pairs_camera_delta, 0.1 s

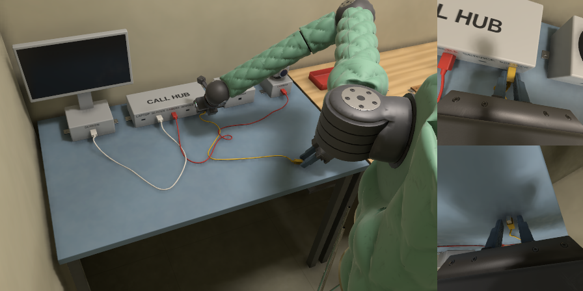R 309 55 1457, -61 54 58, -9 68 -73, 30. L -59 -142 1607, -27 20 94, 92 -23 31, 15. Base. Camera 1042, 5 -73 -69

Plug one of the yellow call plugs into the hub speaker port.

R: position x=+0 y=-1 z=+0 grip=-30 | L: position x=+0 y=+0 z=+0 rotation rx=-0.1 ry=+0.0 rz=+0.0 grip=+19 | base forward=+0 left=+0 turn_left=+0.0
